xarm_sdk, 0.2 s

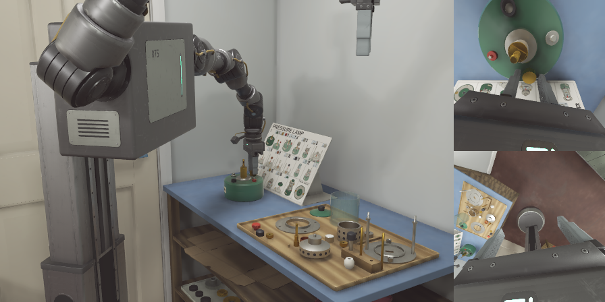R 555 -103 607, 0 0 -100, 0 -100 0, 110. L 121 848 96, -1 0 -100, -55 84 1, 36. Base. Camera 580 -1041 639, -28 93 -23, 96 28 -2
right.set_servo_cartesian([555.0, -102.8, 607.3, 180.0, 0.0, 0.0])
right.set_gripper_position(850)
left.set_servo_cartesian([120.7, 848.1, 96.5, 179.7, -0.2, -146.9])
left.set_gripper_position(278)
base.move(0.0, 0.0, 0.0)

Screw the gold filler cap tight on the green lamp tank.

right.set_servo_cartesian([555.1, -102.8, 607.3, 180.0, 0.0, 0.0])
left.set_servo_cartesian([120.7, 848.0, 96.1, 179.8, -0.2, -128.9])
left.set_gripper_position(254)
